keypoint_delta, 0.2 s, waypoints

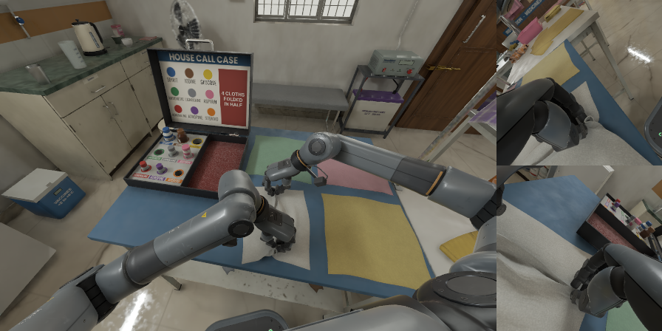R 93 504 369, 2 100 -1, -99 3 16, 0, tips 18 42 121, 24 58 124, 6 56 123, -14 43 56. L 73 504 193, -1 100 -1, -99 -1 16, 0, tips 16 -42 121, 25 -59 125, 6 -57 123, -14 -43 56. Base. Head -11 46. Camera 521, 0 72 70, 100 0 0

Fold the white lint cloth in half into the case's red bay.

R501501500500501500500501500t501507498i500495498m500496498r500500501 L500501501494500500503500499t502491497i499508498m500504498r500500500 B500500500
